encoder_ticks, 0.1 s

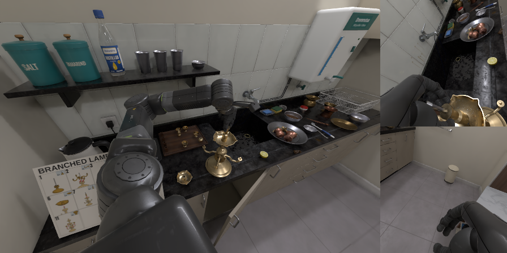R joints 87 123 -98 63 138 -69 -49, 97 -732 221, 9 32 -94, 96 -27 0, 19, tips 15 30 124, 23 64 125, 7 64 125, -10 40 66, -22 39 59. L joints 71 75 -56 122 59 -91 66, 427 366 303, 0 -1 -100, -91 -42 0, 26, tips 15 -26 125, 24 -67 126, 6 -67 126, -10 -41 65, -21 -39 59. Torso joints 378. Base. Head 57 38. Camera 35 71 663, 43 66 -62, 84 -54 0
3035,3450,928,2767,3615,1262,1485,19,15,30,124,23,64,125,7,64,125,-10,40,66,-22,39,59,2855,2897,1406,3433,2721,1013,2802,26,15,-26,125,24,-67,126,6,-67,126,-10,-41,65,-21,-39,59,378,0,0,2048,2699,2480

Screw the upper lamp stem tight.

3035,3451,929,2767,3615,1261,1485,19,15,30,124,23,63,125,6,64,125,-10,40,65,-22,39,59,2876,2804,1392,3414,2655,809,3027,18,15,-32,125,24,-60,126,6,-61,126,-10,-40,66,-21,-39,59,378,0,0,2048,2699,2480
